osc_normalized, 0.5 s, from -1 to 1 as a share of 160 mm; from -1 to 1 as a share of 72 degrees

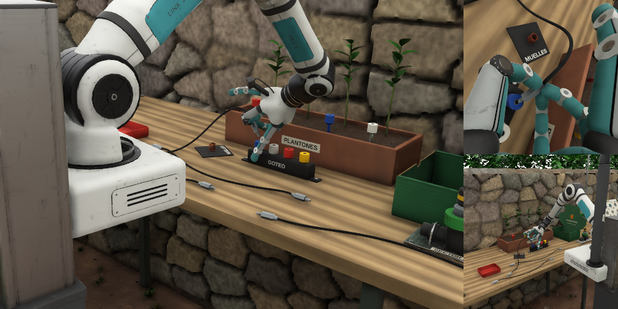R 626 210 105, -4 79 -61, 99 -3 -11, 6, tips 0 -11 131, 90 -29 145, 5 7 131, -6 12 131, -96 -31 143. Base. Camera -327 -732 476, 65 69 -33, 74 -67 4

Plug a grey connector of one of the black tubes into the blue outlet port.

[0.021, -0.012, -0.093, -0.001, 0.001, -0.007, 1.00, 0.000, -0.029, 0.037, -0.007, 0.001, 0.001, 0.019, 0.025, 0.030, -0.007, 0.015, 0.022, 0.000, 0.000, 0.000, 0.000, 0.000, 0.000]
